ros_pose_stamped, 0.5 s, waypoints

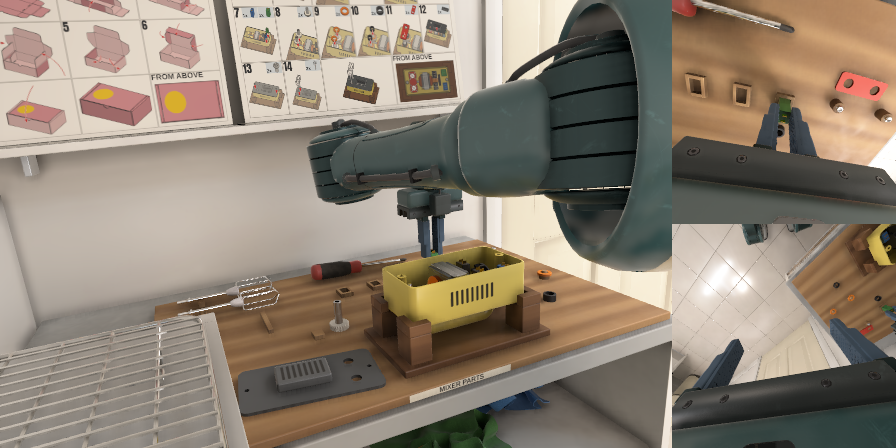R 416 -27 1236, 0 0 -100, 0 100 0, 110. L 561 331 938, 0 0 -100, 49 -87 0, 14. Base. Camera -270 352 1213, 95 18 -25, 16 -98 -9
right_pose: {position: {x: 0.4155, y: -0.0268, z: 1.2362}, orientation: {x: 0.000, y: 1.000, z: 0.000, w: 0.000}}
right_gripper: {position: 0.1100}
left_pose: {position: {x: 0.5612, y: 0.3306, z: 0.9381}, orientation: {x: 0.968, y: 0.252, z: -0.001, w: 0.001}}
left_gripper: {position: 0.0143}
base: {forward: 0.0000, left: 0.0000, turn_left: 0.000}

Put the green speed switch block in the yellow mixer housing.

right_pose: {position: {x: 0.4156, y: -0.0268, z: 1.2362}, orientation: {x: 0.000, y: 1.000, z: 0.000, w: -0.001}}
left_pose: {position: {x: 0.5614, y: 0.3307, z: 0.9584}, orientation: {x: 0.968, y: 0.252, z: 0.000, w: 0.002}}
left_gripper: {position: 0.0000}
base: {forward: 0.0001, left: 0.0000, turn_left: 0.000}
